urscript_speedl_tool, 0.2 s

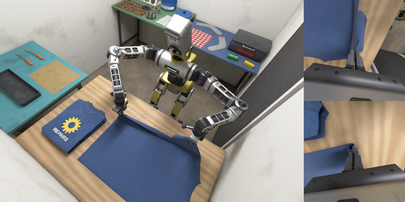R -139 996 626, 0 100 0, 55 0 83, 4. L 324 928 400, 0 100 0, 55 0 83, 4. Base. Camera 1841, 7 80 60, 100 -8 0

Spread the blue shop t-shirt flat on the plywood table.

speedl(in_tool([0.005, -0.025, -0.019, 0.00, 0.00, 0.00]), a=5) # right
rq_move(255) # right
speedl(in_tool([-0.003, -0.054, -0.058, 0.00, 0.00, 0.00]), a=5) # left
rq_move(241) # left
set_base([0.000, 0.000, 0.00])
